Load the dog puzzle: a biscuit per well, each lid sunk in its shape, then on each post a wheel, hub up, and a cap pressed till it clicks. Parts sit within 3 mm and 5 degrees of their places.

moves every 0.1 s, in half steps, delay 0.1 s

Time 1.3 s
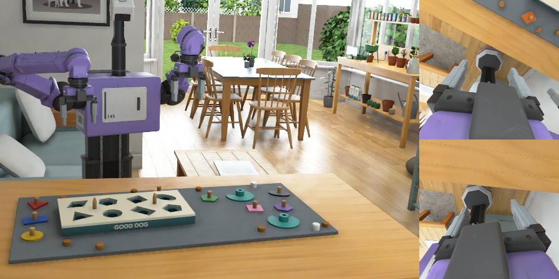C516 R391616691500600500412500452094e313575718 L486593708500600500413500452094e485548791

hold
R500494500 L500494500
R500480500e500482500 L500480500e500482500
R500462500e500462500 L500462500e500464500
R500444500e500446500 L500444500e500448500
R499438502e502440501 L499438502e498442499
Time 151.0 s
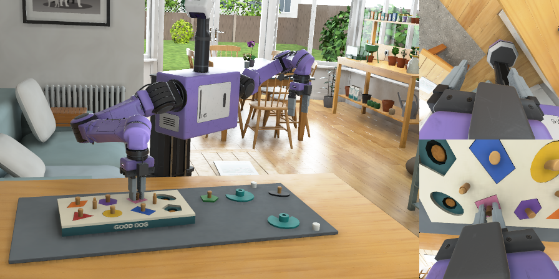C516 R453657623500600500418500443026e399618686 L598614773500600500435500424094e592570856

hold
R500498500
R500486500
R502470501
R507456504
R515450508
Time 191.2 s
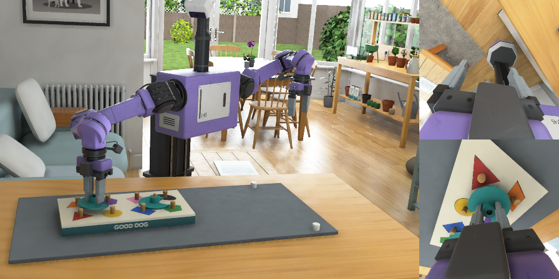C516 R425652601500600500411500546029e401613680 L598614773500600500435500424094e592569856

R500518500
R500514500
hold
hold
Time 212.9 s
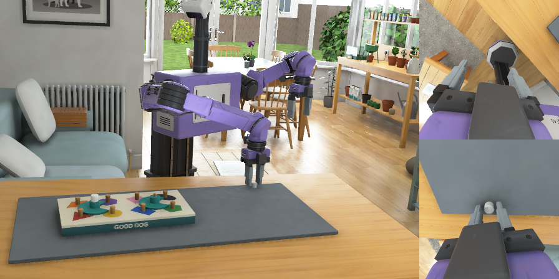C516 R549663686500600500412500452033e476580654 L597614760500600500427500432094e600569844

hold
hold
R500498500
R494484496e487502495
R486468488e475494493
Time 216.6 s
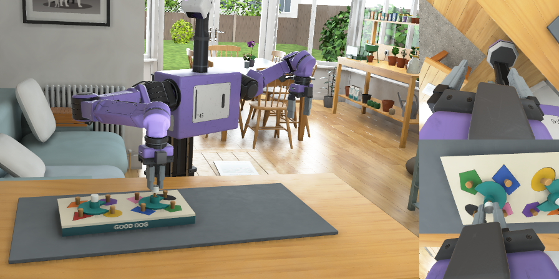C516 R468644616500600500412500453020e403596669 L597614760500600500427500432094e600569844

hold
R498504501
R498510501
R498514501
R500514500
R500514500
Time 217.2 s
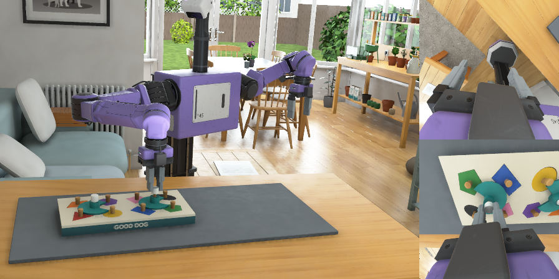C516 R467646616500600500412500453020e403596669 L597614760500600500427500432094e600569844

R500514500
R500516500
R500516500
R500516500
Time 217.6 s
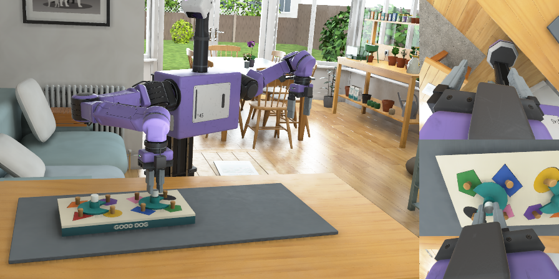C516 R467648616500600500412500453020e403596669 L597614760500600500427500432094e600569844

R500516500
hold
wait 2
R500508500
R500502500
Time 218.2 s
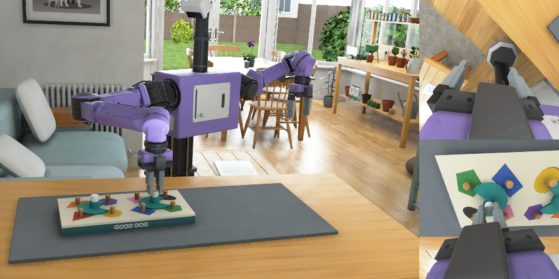C516 R467648616500600499412500453020e402596670 L597614761500600500427500432094e600569844

R500498500
R500496500
hold
hold
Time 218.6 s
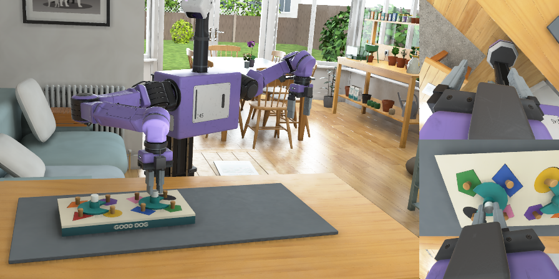C516 R467648616500600500412500453020e402596670 L597614760500600500427500432094e600569844

hold
R502496499500500500514
hold
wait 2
R502488504
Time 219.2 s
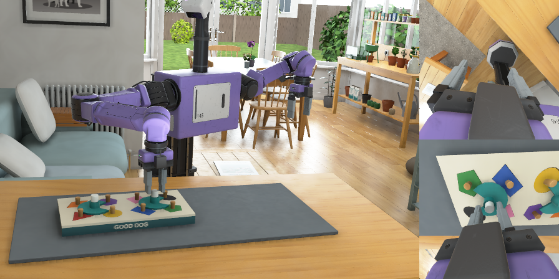C516 R468648616500600500412500453034e403596669 L597614760500600500427500432094e600569844

R505468511
R512446523
R521434539
R533428558500500500536
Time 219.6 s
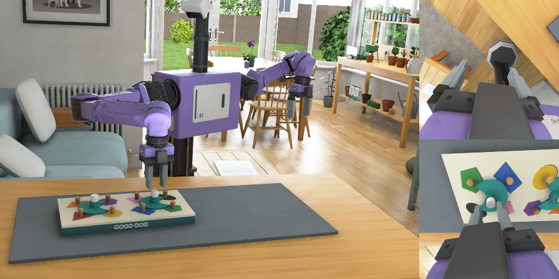C516 R468642618500600500412500453034e403596670 L597614760500600500427500432094e600569844

R543428575
R549428586
R549432590
R546438583
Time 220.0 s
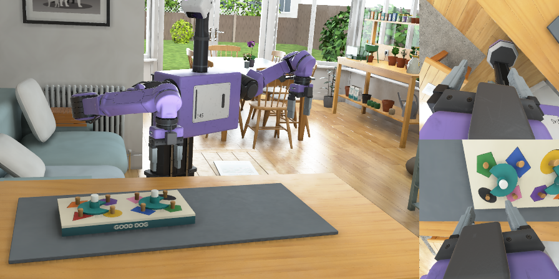C516 R475631630500600500412500453070e403595669 L597614760500600500427500432094e600569844

R538444571
R529454553
R519466535
R511478521
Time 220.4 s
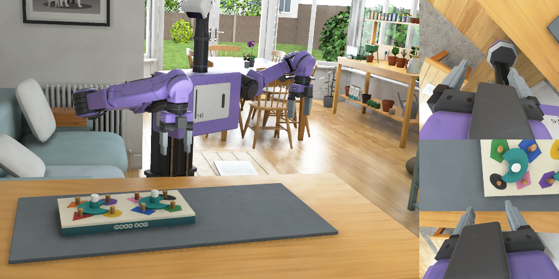C516 R481622641500600500412500453070e405591667 L597614760500600500427500432094e600569844

R506488510500500500500
hold
hold
hold
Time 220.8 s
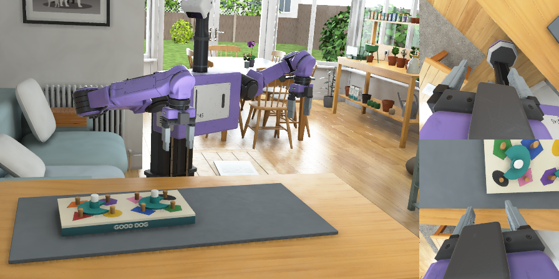C516 R482620642500600500412500453070e406591667 L597614760500600500427500432094e600569844

hold
hold
hold
hold
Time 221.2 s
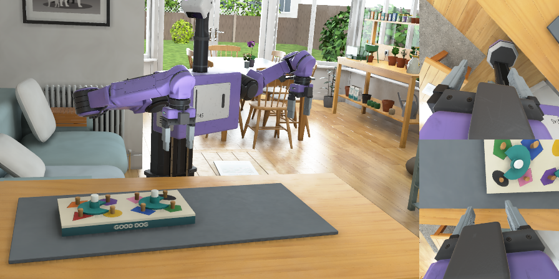C516 R482620642500600500412500453070e406591667 L597614760500600500427500432094e600569844

hold
hold
hold
hold
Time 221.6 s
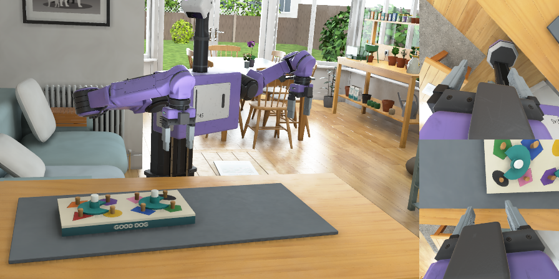C516 R482620642500600500412500453070e406591667 L597614760500600500427500432094e600569844

done
